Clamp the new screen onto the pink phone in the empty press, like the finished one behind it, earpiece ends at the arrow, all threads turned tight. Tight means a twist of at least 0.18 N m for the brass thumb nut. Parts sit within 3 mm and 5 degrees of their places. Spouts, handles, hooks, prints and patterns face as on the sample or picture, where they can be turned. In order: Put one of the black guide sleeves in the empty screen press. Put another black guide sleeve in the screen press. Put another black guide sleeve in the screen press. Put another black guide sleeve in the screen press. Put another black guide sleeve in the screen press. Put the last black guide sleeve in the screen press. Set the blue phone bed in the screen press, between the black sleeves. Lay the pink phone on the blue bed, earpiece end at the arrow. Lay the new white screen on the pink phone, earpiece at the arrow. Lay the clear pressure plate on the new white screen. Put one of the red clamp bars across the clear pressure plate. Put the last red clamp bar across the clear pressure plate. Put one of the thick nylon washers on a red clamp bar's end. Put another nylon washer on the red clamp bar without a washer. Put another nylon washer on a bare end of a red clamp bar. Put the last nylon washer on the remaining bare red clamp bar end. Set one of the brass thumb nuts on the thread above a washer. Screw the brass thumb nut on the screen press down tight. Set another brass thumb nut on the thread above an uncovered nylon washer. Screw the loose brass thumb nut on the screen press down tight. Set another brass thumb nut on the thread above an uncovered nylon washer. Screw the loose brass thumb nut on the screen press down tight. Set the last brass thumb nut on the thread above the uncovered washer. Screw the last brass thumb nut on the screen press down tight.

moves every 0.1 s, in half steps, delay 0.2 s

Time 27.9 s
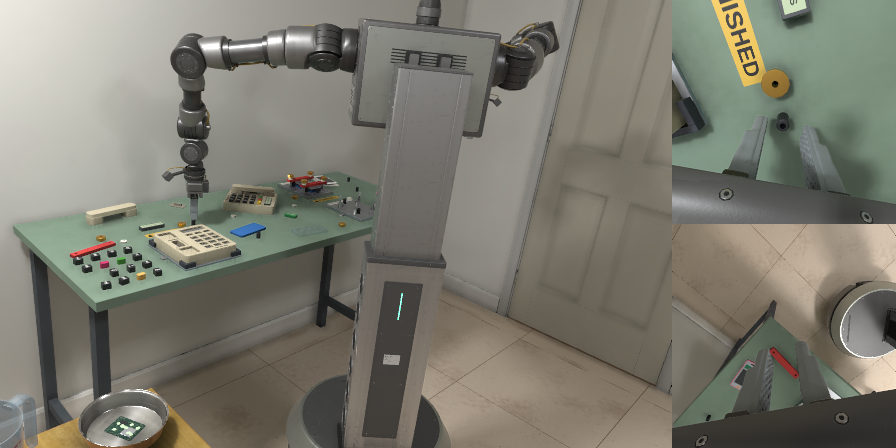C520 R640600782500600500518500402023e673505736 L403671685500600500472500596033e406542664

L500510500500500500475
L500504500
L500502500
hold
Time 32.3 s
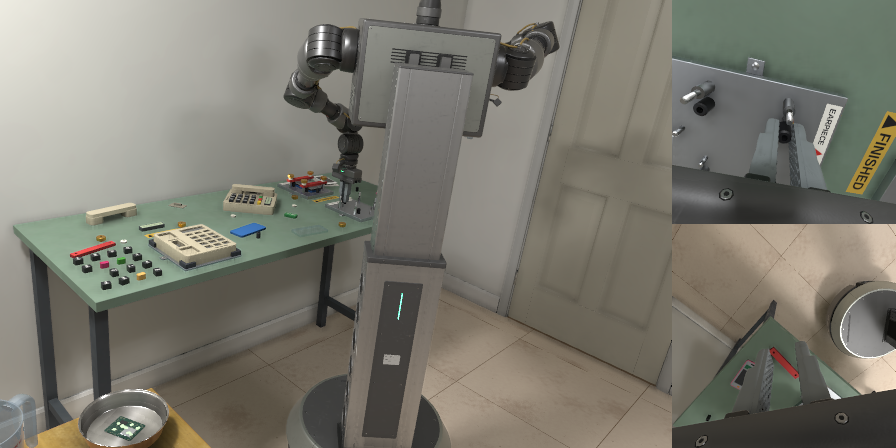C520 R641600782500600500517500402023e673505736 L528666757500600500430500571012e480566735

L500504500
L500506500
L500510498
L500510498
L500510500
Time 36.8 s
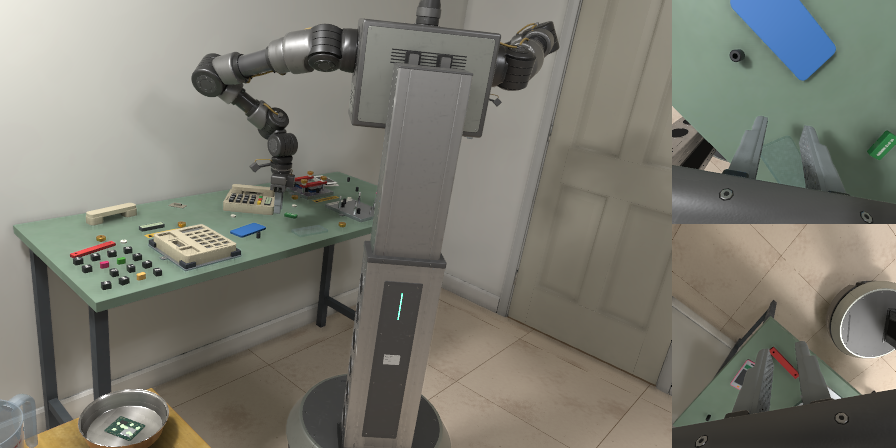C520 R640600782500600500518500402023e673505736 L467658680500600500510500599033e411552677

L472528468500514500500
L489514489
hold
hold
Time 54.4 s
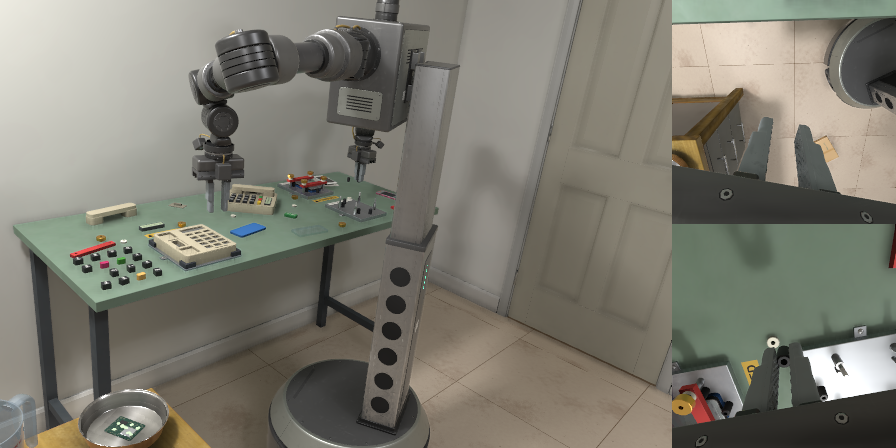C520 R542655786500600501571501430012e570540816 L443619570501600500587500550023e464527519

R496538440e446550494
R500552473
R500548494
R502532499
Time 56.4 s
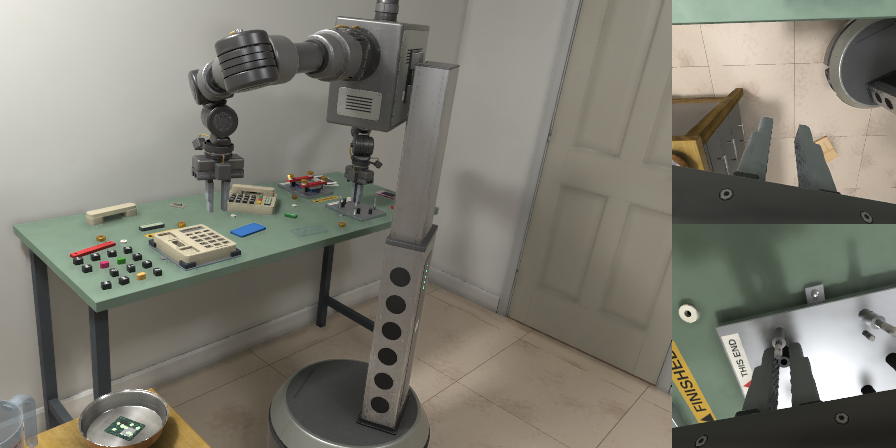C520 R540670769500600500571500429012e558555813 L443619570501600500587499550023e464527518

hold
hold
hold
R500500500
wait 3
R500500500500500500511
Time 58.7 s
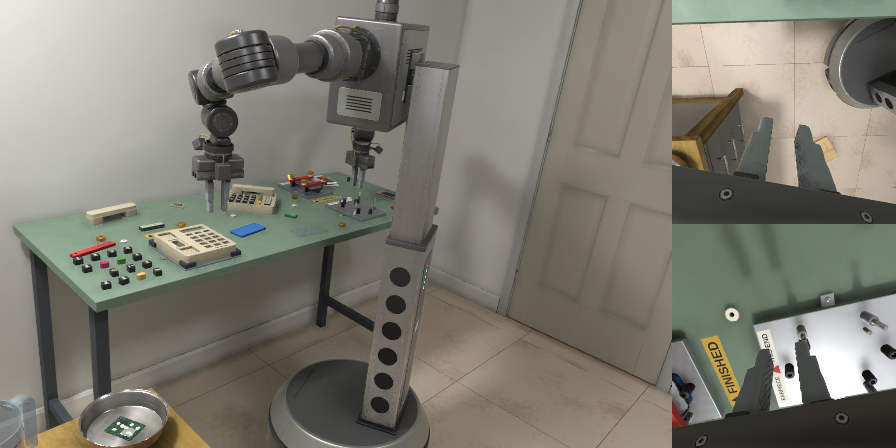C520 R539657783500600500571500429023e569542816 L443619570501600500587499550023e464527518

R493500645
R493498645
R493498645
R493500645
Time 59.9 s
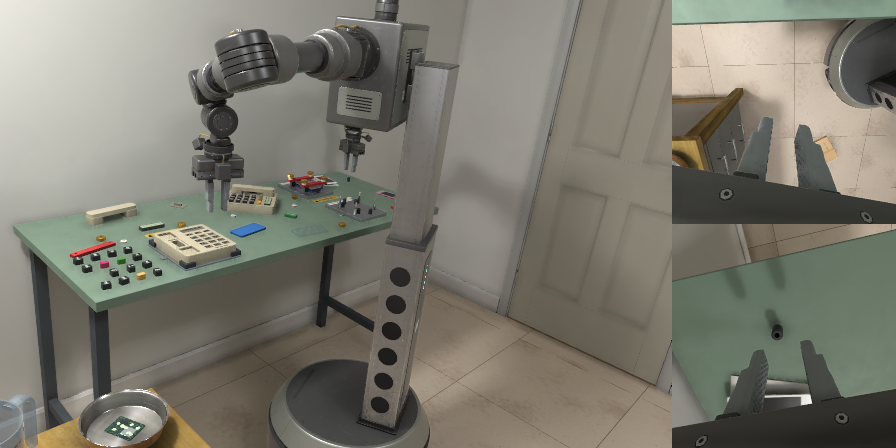C520 R536664857500600500572500431033e554549815 L443619570501600500587499550023e464527518

hold
hold
hold
R500510500
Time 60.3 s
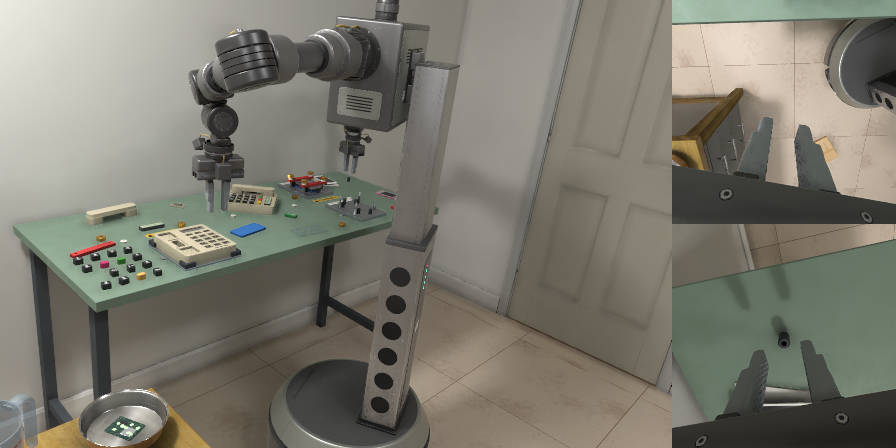C520 R536665857500600501573500431033e554550815 L443619570500600500587500550023e464527519

R502520499
R501528497
R500530500
R500530500
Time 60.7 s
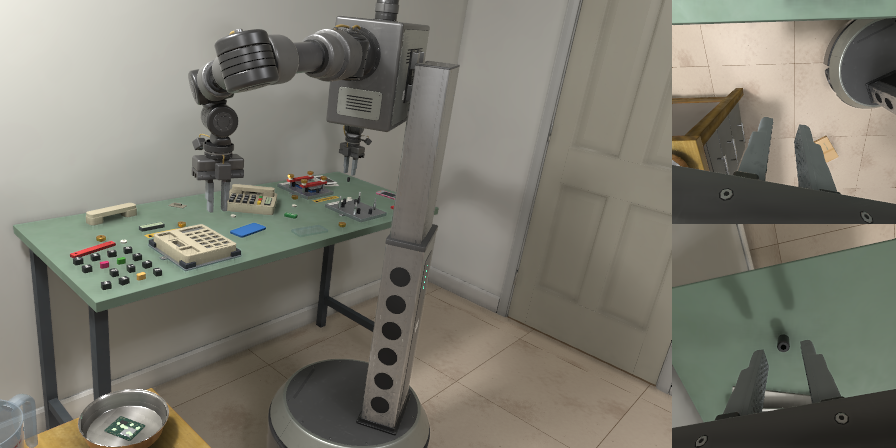C520 R536668857500600500573500431033e552553814 L443619570501600500587500550023e464527519

R500526500
R500518500
R500512500500500500475
R500506500
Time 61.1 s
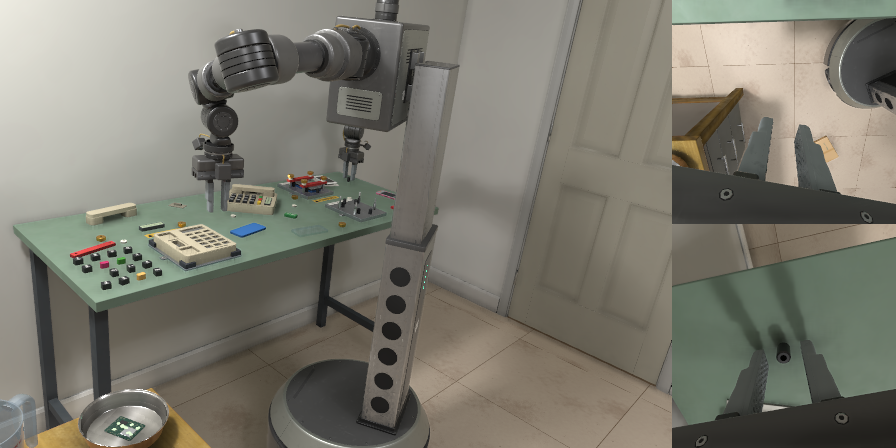C520 R536673857500600500573500431033e549559812 L443619570501600500587499550023e464527519

hold
hold
hold
hold
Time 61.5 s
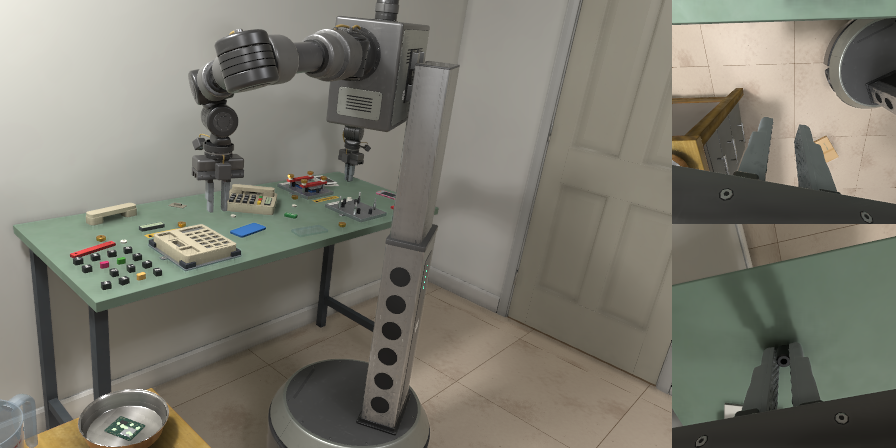C520 R536674857500600500573500431012e549560812 L443619570501600500587500550023e464527519

R500500500500500500495
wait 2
R500492500
R501480497
R505454482
R508430458498502501500
R516422417
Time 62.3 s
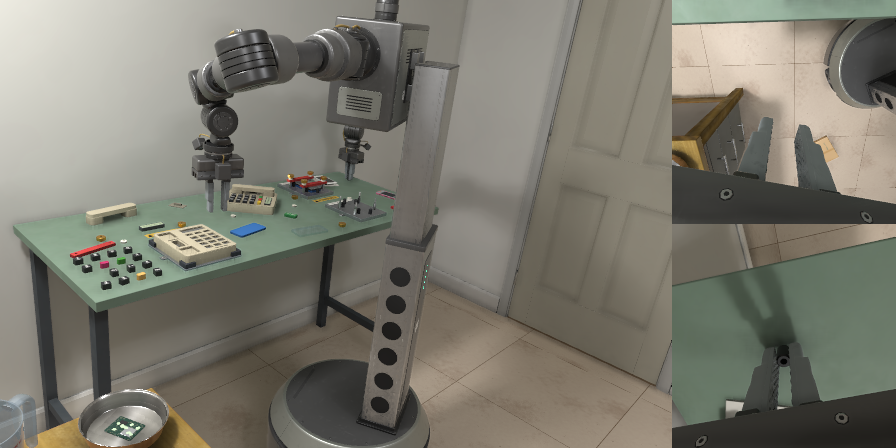C520 R536670856501600501573500431012e552555814 L443619570501600500587499550023e464527519

R520428383
R524452363500500500500
R524476356
R527494351
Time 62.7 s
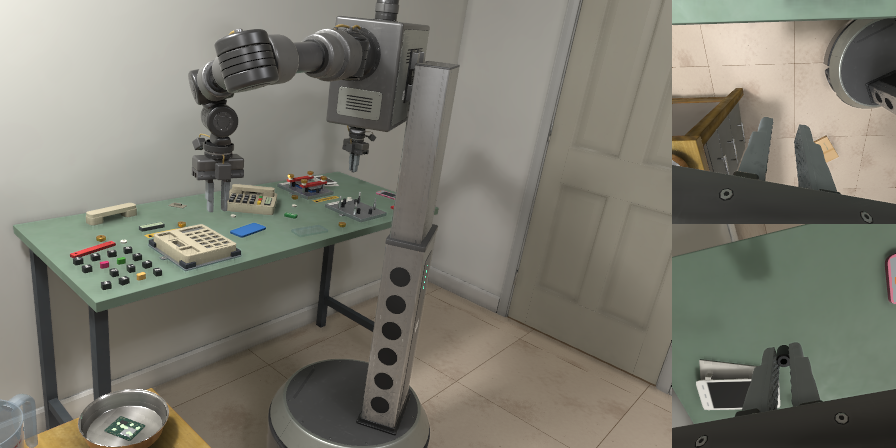C520 R540657836500600501572501431012e572537816 L443619570500600500587500550023e464527519

R525500352498502501500
R527502351
R527500351
R527500353
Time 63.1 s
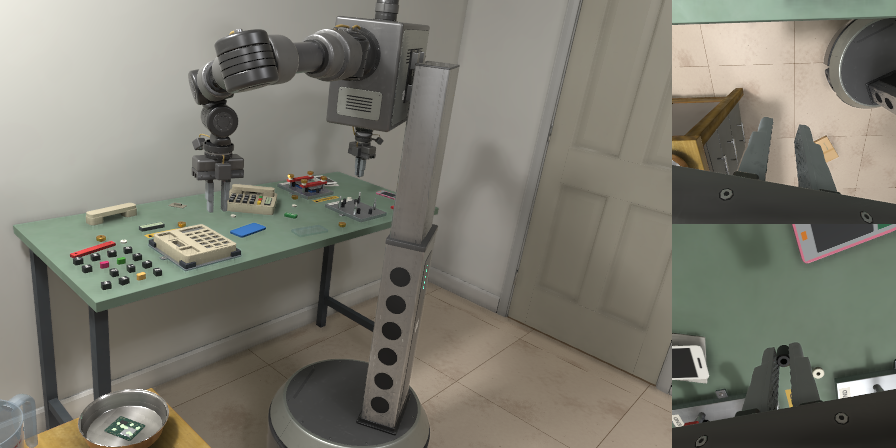C520 R545656807500600501571501430012e579534815 L443619570501600500587500550023e464527519

R526500354498502501500
R526500354
R527502358e458556500
R523506373e453566496
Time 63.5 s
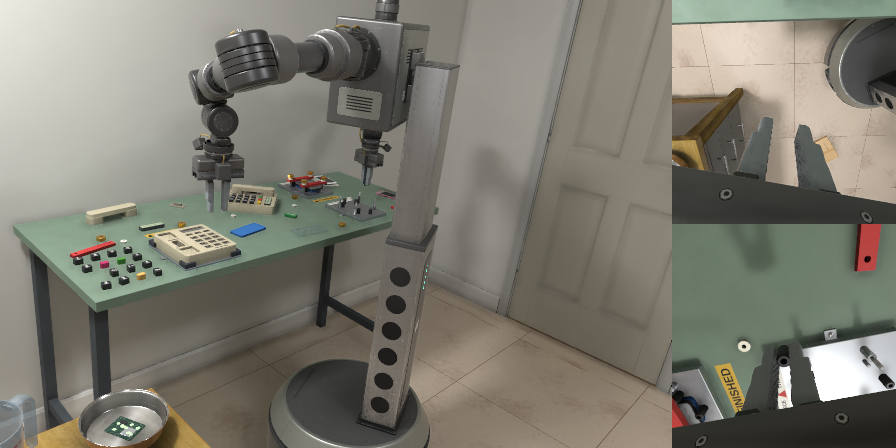C520 R550656778500600501571501429012e577540815 L443619570501600500587500550023e464527519

R519512393
R514532431
R508550464
R501548489
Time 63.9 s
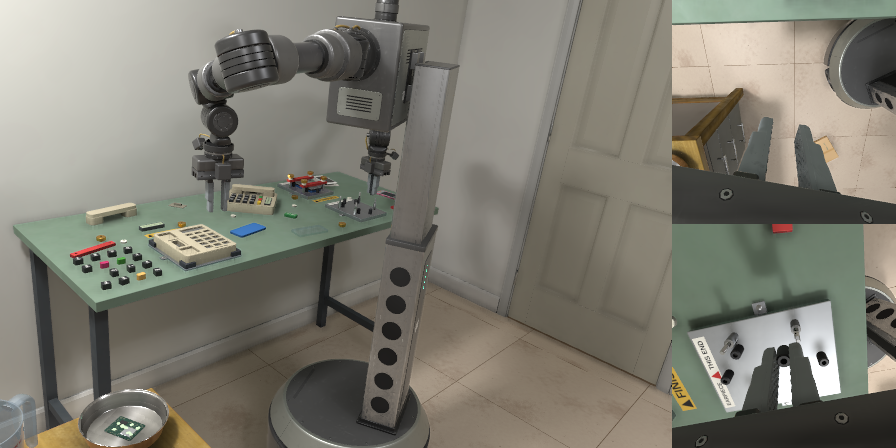C520 R554659756500600500571500429012e568554813 L443619570501600500587499550023e464527518

R499534498
R501518502
R500506500500502500500
hold
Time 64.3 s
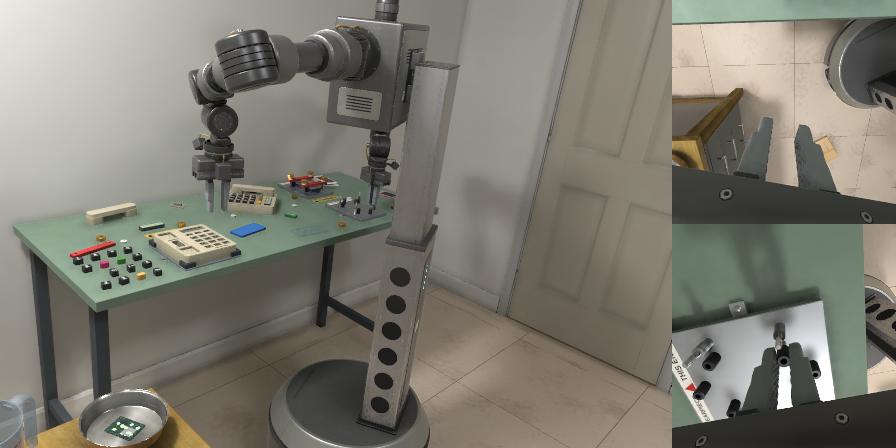C520 R554666755500600500571500429012e566559811 L443619570501600500587500550023e464527518

hold
hold
R500502500
R500504500
R500508500
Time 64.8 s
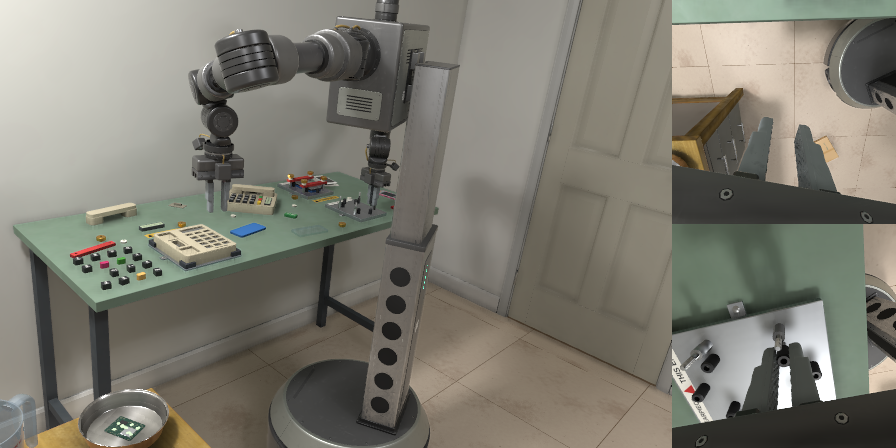C520 R554666755500600500570500429012e566560811 L443619570501600500587500550023e464527518

R500510500
R500510500
R500510500
R500510500
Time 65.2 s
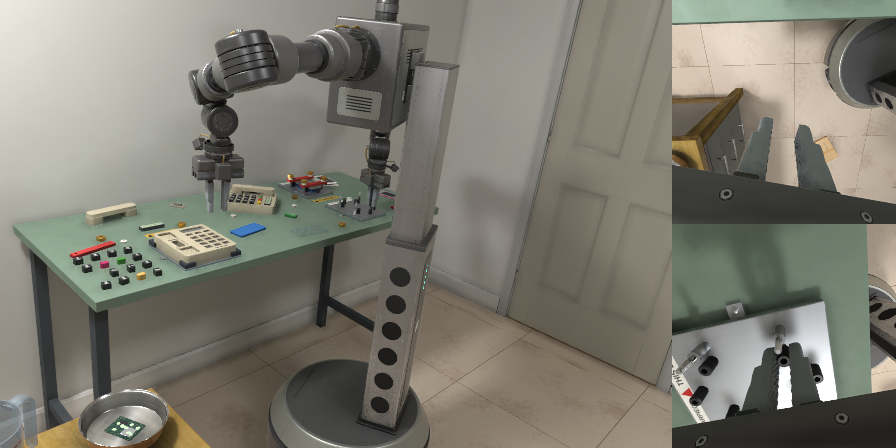C520 R554668755500600500570500429012e565561811 L443619570501600500587499550023e464527518

R500510500
R500510500
R500510500
R500508500
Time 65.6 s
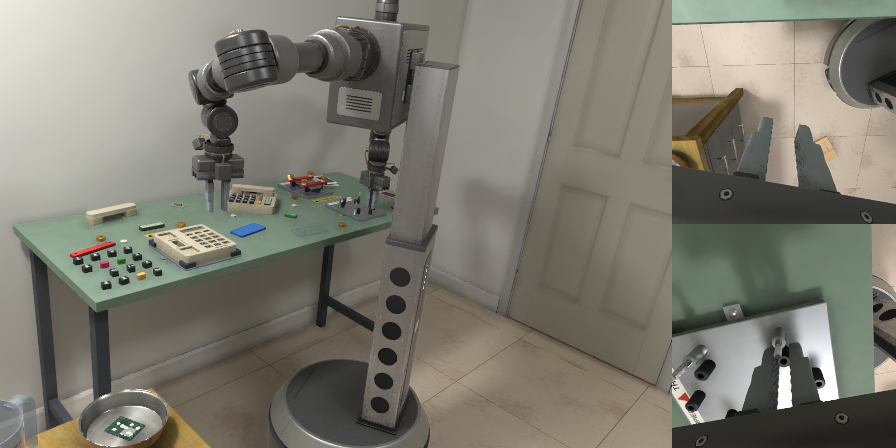C520 R554670755500600500570500429012e565562810 L443619570501600500587499550023e464527518

hold
hold
E498501
E481505
E452512
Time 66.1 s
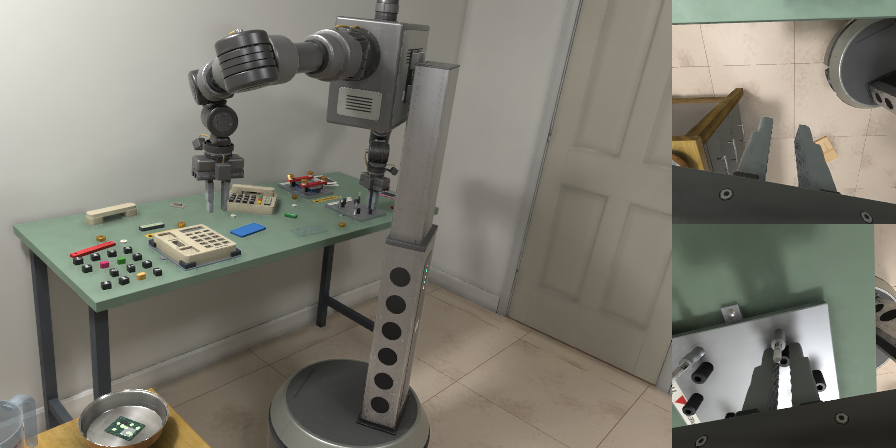C520 R554671755500600500570500429012e565563810 L443619570501600500587499550023e464527518

E422520
E403526
E404526
E425520
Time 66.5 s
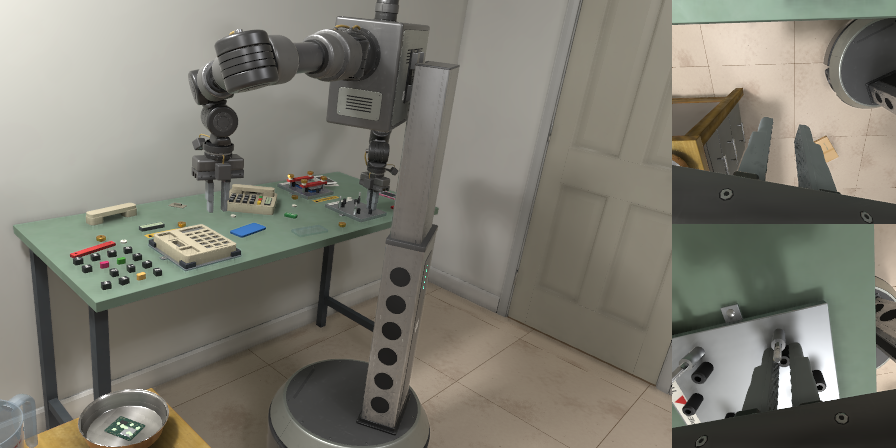C520 R554671755500600500570500429012e565563810 L443619570501600500587499550023e464527519

hold
hold
hold
hold
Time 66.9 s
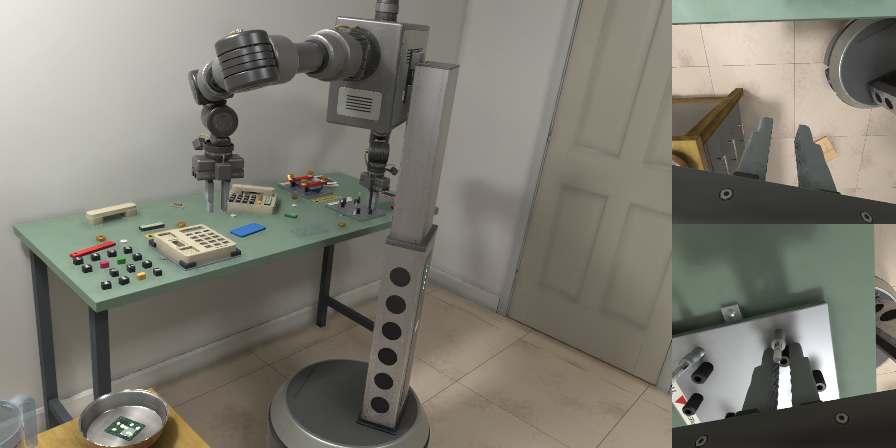C520 R554671755500600500570500429012e565563810 L443619570501600500587499550023e464527518

hold
hold
hold
R500500500
hold
hold
hold
R500500500500500500511
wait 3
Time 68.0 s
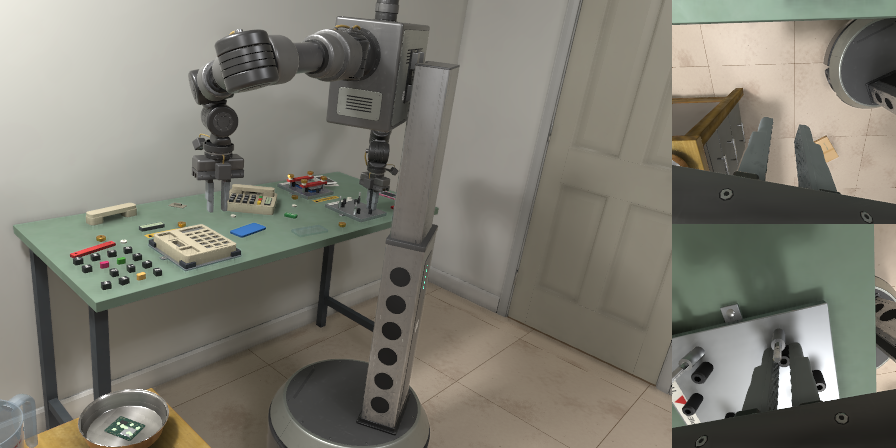C520 R554671755500600500570500429012e565563810 L443619570501600500587500550023e464527518

hold
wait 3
R500494500
R499482501
R490458502
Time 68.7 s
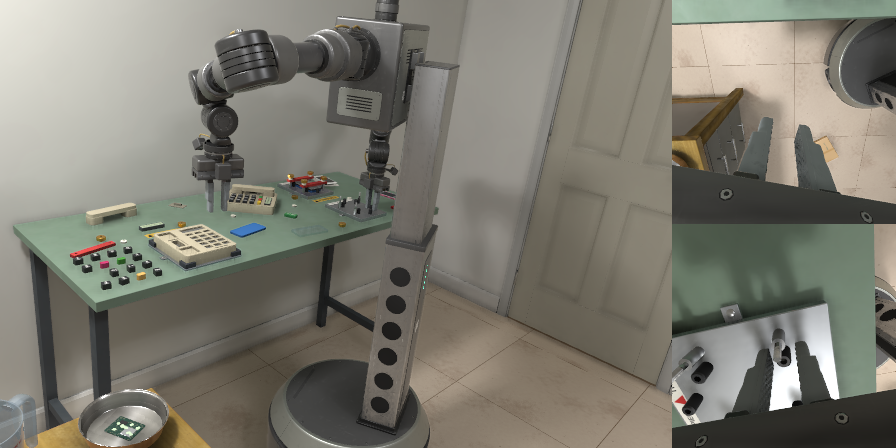C520 R554671755500600500570500429023e565562810 L443619570501600500587500550023e464527518

R472438501500498500500
R432436501
R394446501499496499500
R365468500e345504495
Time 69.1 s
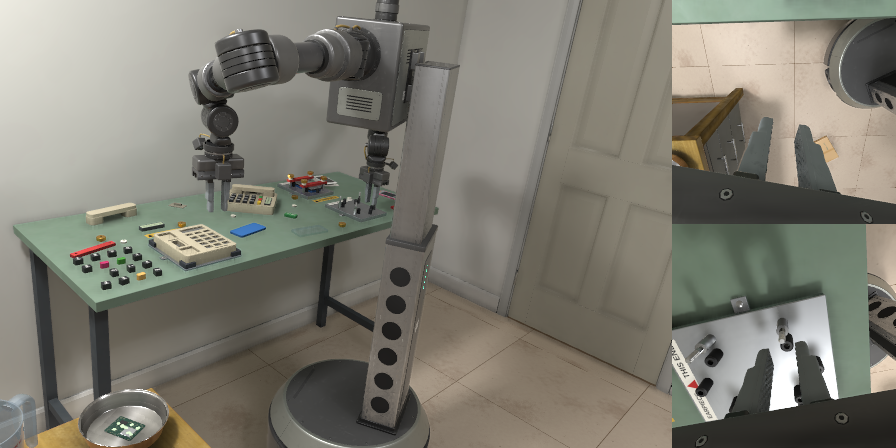C520 R551662755500600500571500429023e562557813 L443619570500600500587500550023e464527519

R354486498501494499540e330506479
R352496488503494500540e334506466
R358498475501494499540
R366500463501496499540
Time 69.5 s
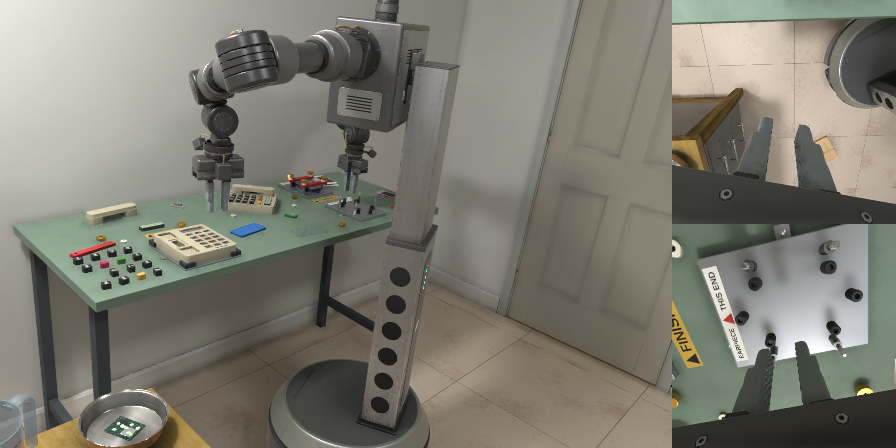C520 R525656754500600499573500431023e533558810 L443619570501600500587500550023e464527518

R373500456501496499535
R378500447500494500500
R383500438500494500500
R393500428500494500500e398500425
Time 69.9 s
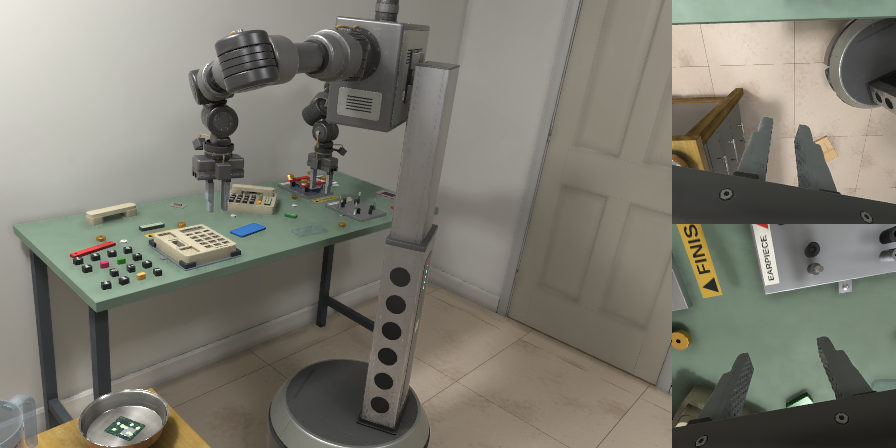C520 R498656747500600500575500434076e508559799 L443619570500600500587500550023e464527518

R398500419e401500413
R403498410501496501500
R411500401500494500500
R418500394500494500500
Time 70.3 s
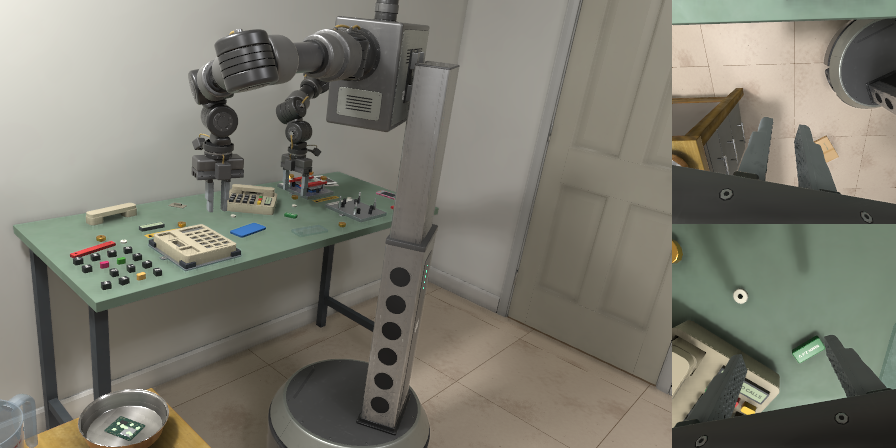C520 R477656733501600500577500436077e488559782 L443619570500600500587500550023e464527519

R423500385499494501500
R431502376e438506374
R438510369499496501500e446508365
R446528368500494500500
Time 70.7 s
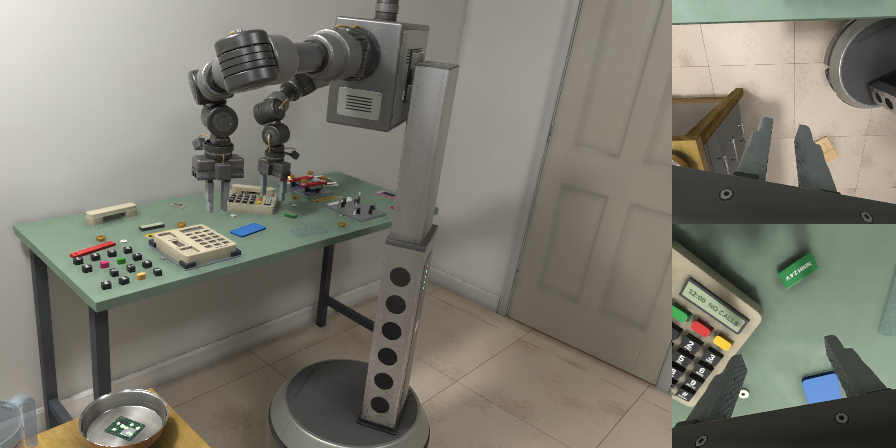C520 R460656711501600500580500440077e475561760 L443619570501600500587500550023e464527519

R457544378
R471542412
R486532450500498503500
R495516485
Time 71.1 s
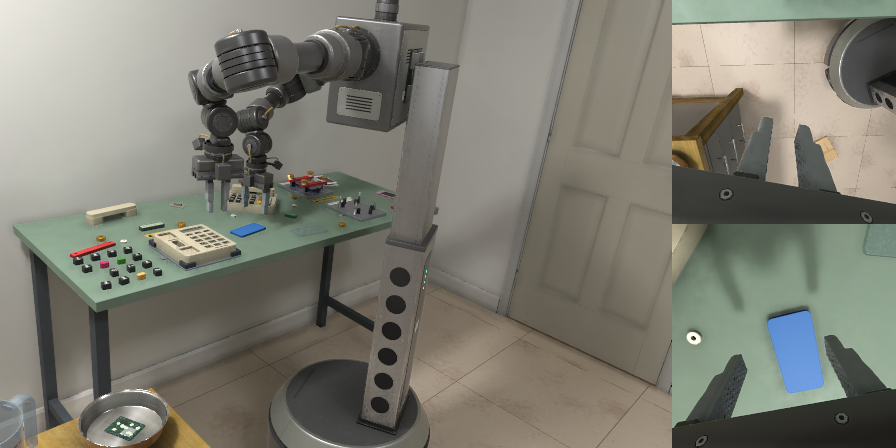C520 R450662686501600500581499442077e469566734 L443619569501600500587499550023e464527519

R500506497
hold
hold
hold
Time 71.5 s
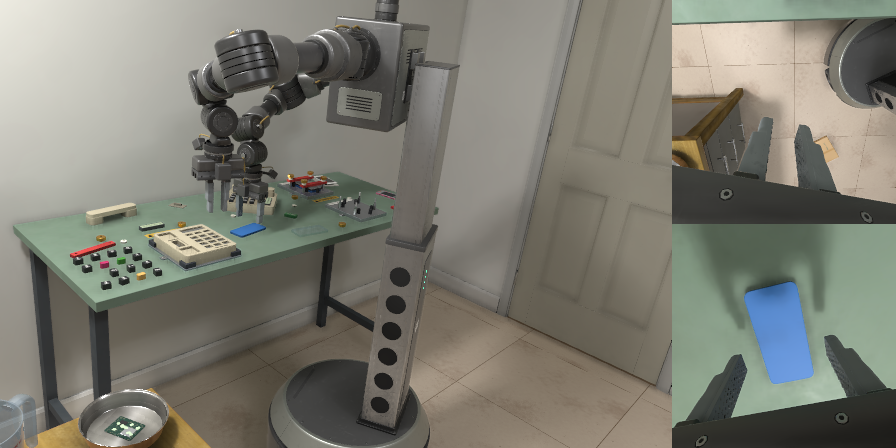C520 R449665682500600500582500442077e470567731 L443619570500600500587500550023e464527519

R499510501
R500520503
R500530503
R500534503
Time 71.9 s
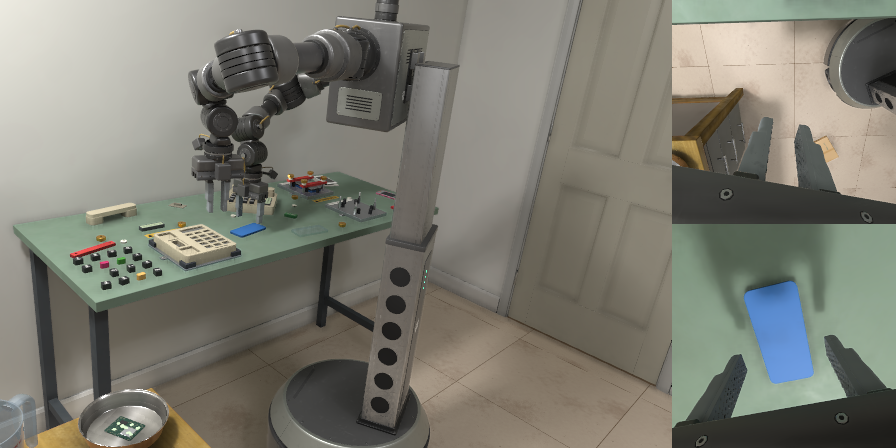C520 R449666682500600500582500443077e470568730 L443619570501600500587499550023e464527518

R499532501
R499526501
R500518500
R501514501500500500473
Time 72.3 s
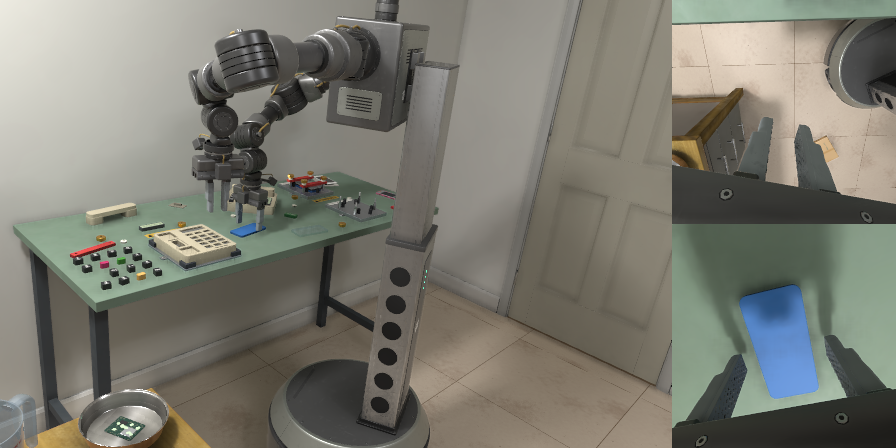C520 R448673682500600500582500443077e472572728 L443619570501600500587499550023e464527518

R501508501
R500504500
hold
hold
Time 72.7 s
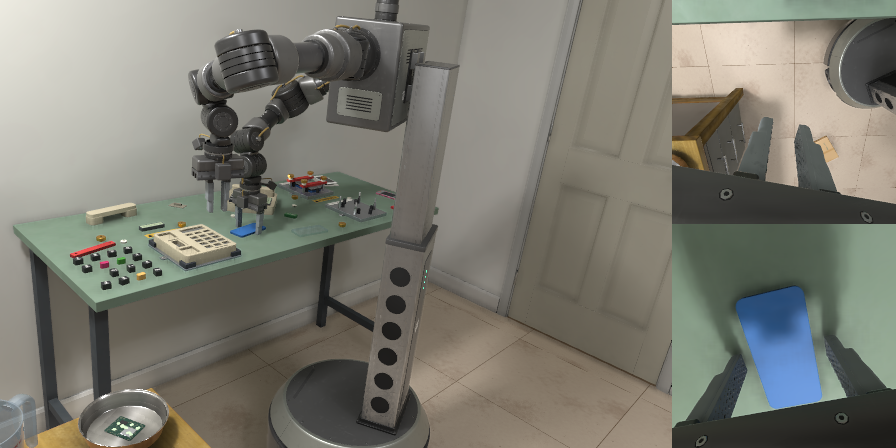C520 R449675682500600500582500443064e473573727 L443619570501600500587499550023e464527518

hold
hold
R500500500500500500492
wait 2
R501494501
R502484504
R505458515500496500500
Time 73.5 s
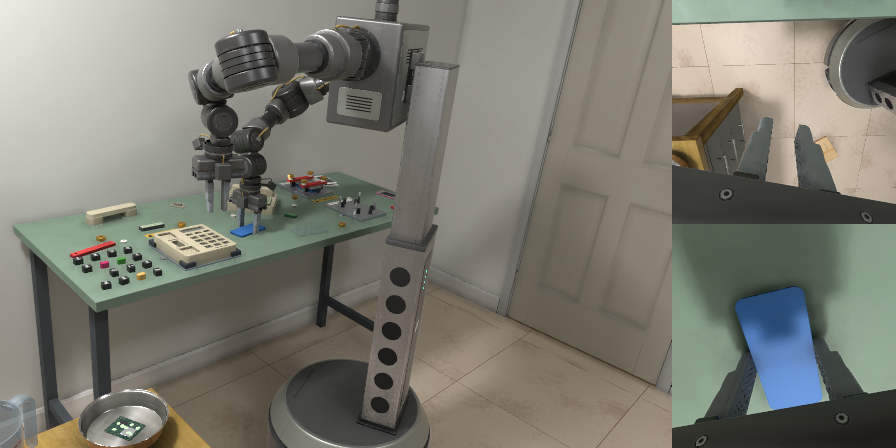C520 R449675682500600500582500443055e473573727 L443619570501600500587499550023e464527519

R515436535500488500500e482456559
R531422568500478500500e485444594
R549424598500468500500e496440621
R563442616499460499500
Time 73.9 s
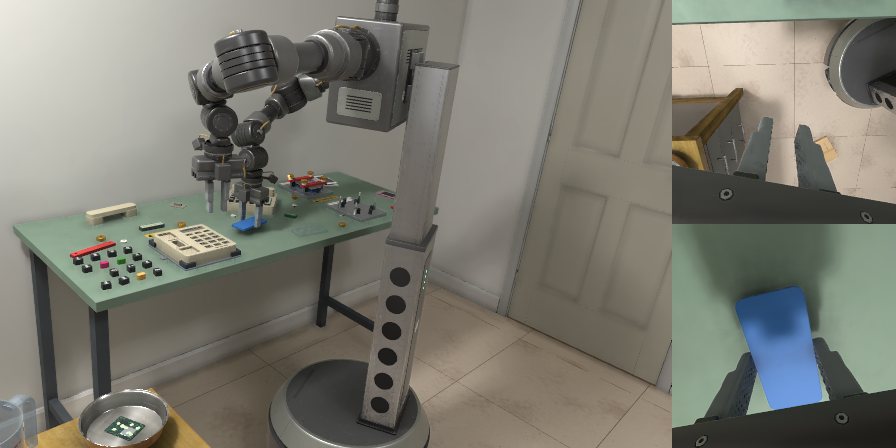C520 R450666686499600500585501447055e470565739 L443619570501600500587499550023e464527518

R573466619500456497500
R578486616501456499500
R584496610501454499500
R588500603500454500500e557482605
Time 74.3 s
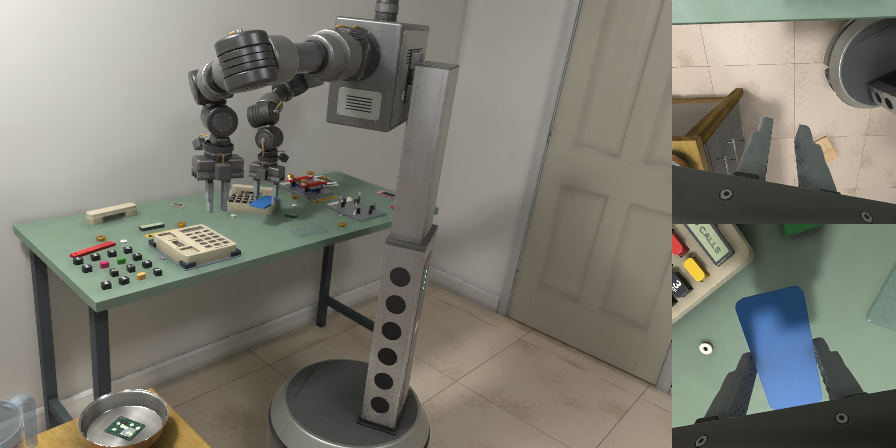C520 R463656708499600500596500471055e475558764 L443619570501600500587499550023e464527518

R594500596500456500500
R601500591500456500500
R603500582500456500500
R609500576501456499500
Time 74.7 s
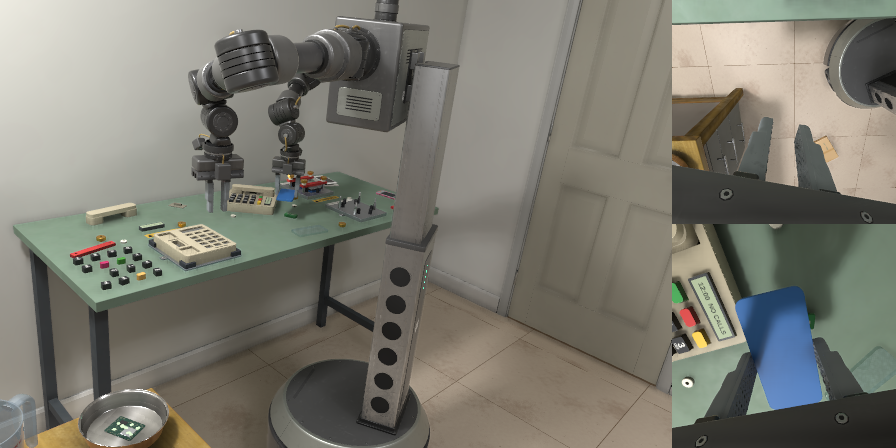C520 R480656728499600500600501502055e487555784 L443619570501600500587499550023e464527518

R613500569501456499500
R618500563500456500500e623514578
R622500559500456500500
R629502551500456500500e659516568
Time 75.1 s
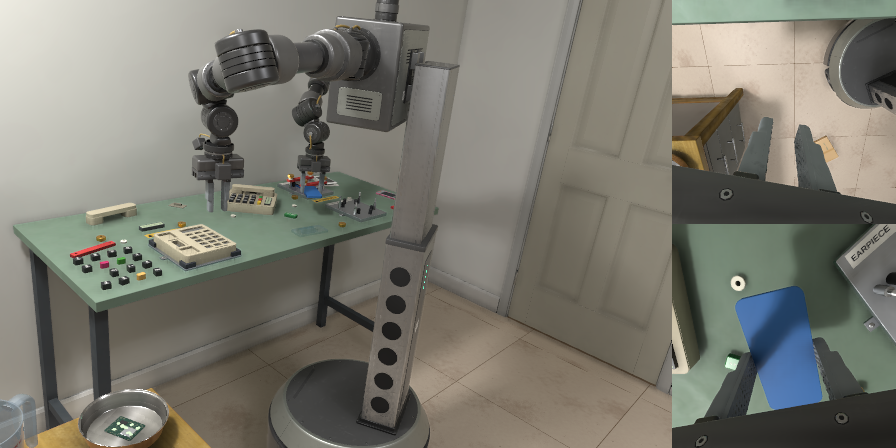C520 R502656743500600500595500532055e507556800 L443619570501600500587499550023e464527518

R630502544500456500500e670508556
R624506536500460500500e668498544
R610514527500464500500
R574532516500476500500
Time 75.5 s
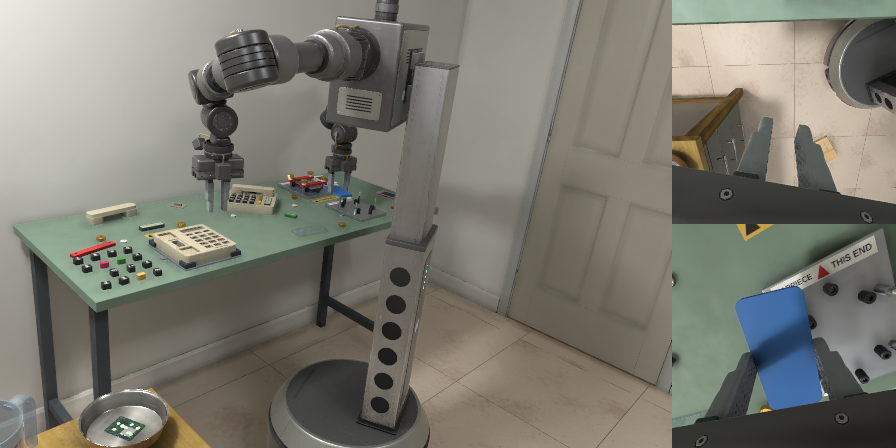C520 R527656753500600500581500559055e539558811 L443619570501600500587499550023e464527518

R539548508500486500500
R513546504
R503530500
R500512500
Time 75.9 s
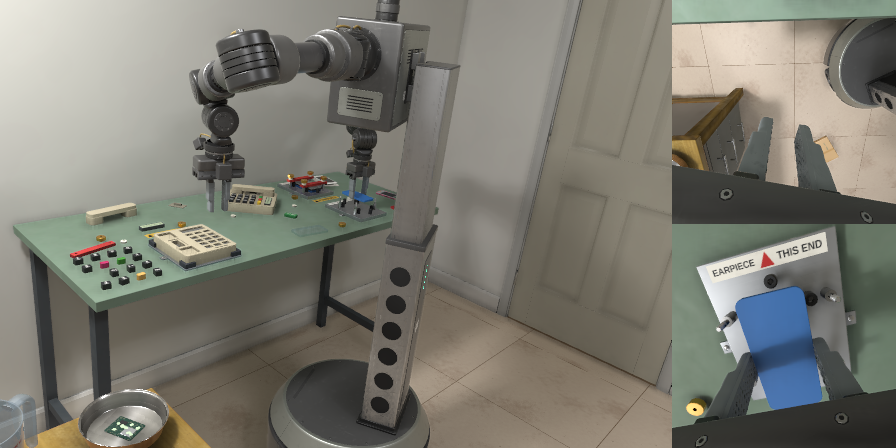C520 R541663756500600500572500570055e553560812 L443619570500600500587500550023e464527518

R500504500
hold
hold
hold
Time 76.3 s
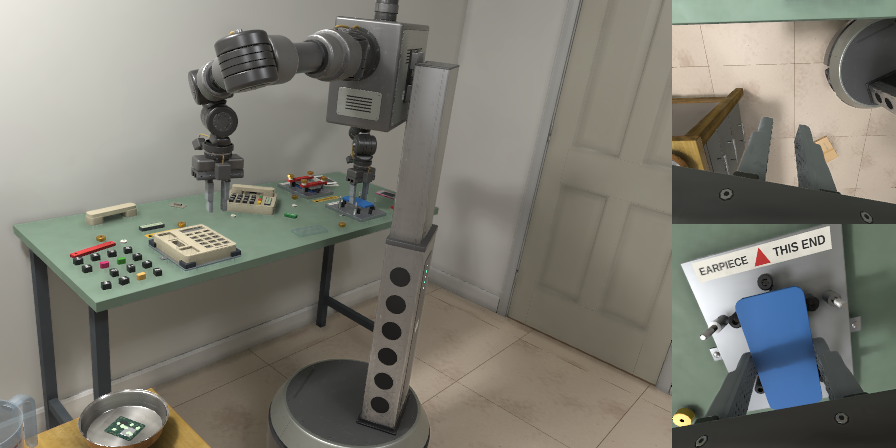C520 R541666756500600500571500570055e553561812 L443619570501600500587500550023e464527518

R499502499
R500504500
R500506500
R500508500
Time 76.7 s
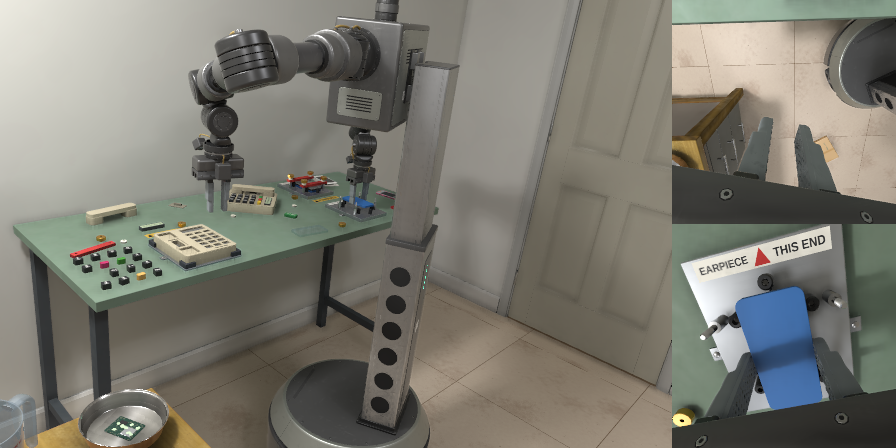C520 R541666756500600500571500570055e553561811 L443619570501600500587499550023e464527518

R501510499
R500512500
R500512500
R500512500
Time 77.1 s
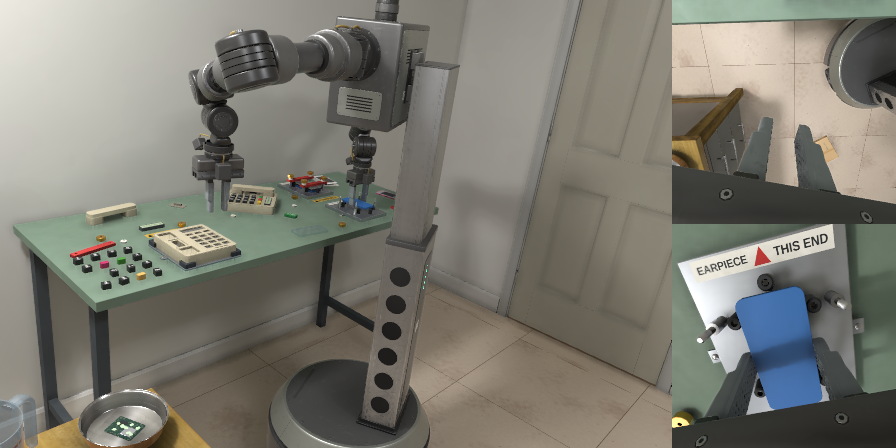C520 R541668756500600500571500570055e553562811 L443619570501600500587500550023e464527518

R500510500
R500510500
R500512500
R500512500
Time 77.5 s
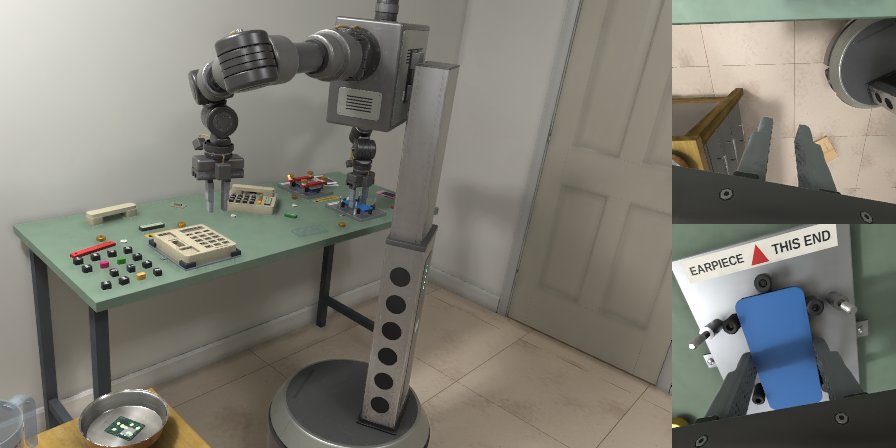C520 R541670756500600500571500570055e553563810 L443619570501600500587500550023e464527518

R500508500
hold
hold
R500500500
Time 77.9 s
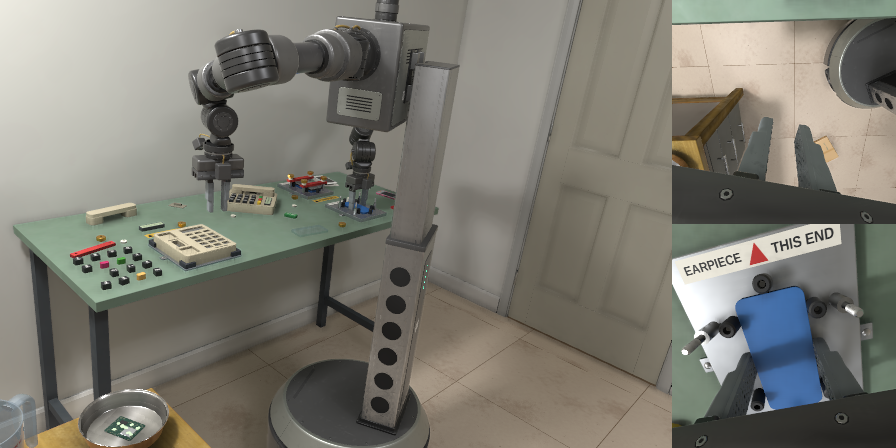C520 R541672756500600500571500570055e552564810 L443619570501600500587499550023e464527518

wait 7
R500500500500500500511
hold
hold
hold
